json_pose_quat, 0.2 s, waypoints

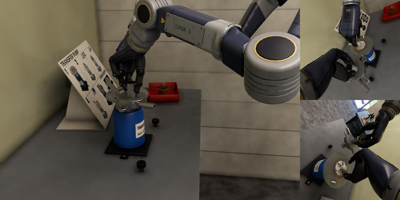R 597 -13 239, 33 3 -94, -7 100 1, 22, tips 15 20 125, 16 70 126, 7 44 65, -10 41 58, -22 40 52. L 561 114 258, 0 0 -100, -74 67 0, 19, tips 15 -28 124, 24 -62 125, 6 -62 125, -10 -43 55, -22 -42 50. Base. Camera 420 915 538, 11 -92 -37, -99 -10 -2
{"right": {"position": [0.597, -0.013, 0.239], "rotation": [0.167, -0.035, 0.985, 0.009], "gripper": 0.022, "thumb": [0.015, 0.020, 0.125], "index": [0.016, 0.070, 0.126], "middle": [0.007, 0.044, 0.065], "ring": [-0.010, 0.041, 0.058], "little": [-0.022, 0.040, 0.052]}, "left": {"position": [0.561, 0.114, 0.258], "rotation": [0.000, 0.406, -0.914, 0.001], "gripper": 0.019, "thumb": [0.015, -0.028, 0.124], "index": [0.024, -0.062, 0.125], "middle": [0.006, -0.062, 0.125], "ring": [-0.010, -0.043, 0.055], "little": [-0.022, -0.042, 0.050]}, "base": [0.000, 0.000, 0.000]}

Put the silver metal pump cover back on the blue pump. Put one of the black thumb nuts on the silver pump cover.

{"right": {"position": [0.583, -0.041, 0.259], "rotation": [0.145, 0.027, 0.989, 0.007], "gripper": 0.037, "thumb": [0.015, 0.012, 0.125], "index": [0.015, 0.082, 0.126], "middle": [0.006, 0.044, 0.071], "ring": [-0.010, 0.041, 0.063], "little": [-0.021, 0.039, 0.056]}, "left": {"position": [0.569, 0.085, 0.284], "rotation": [0.001, 0.430, -0.903, 0.002], "gripper": 0.005, "thumb": [0.018, -0.051, 0.116], "index": [0.022, -0.050, 0.120], "middle": [0.006, -0.052, 0.120]}}
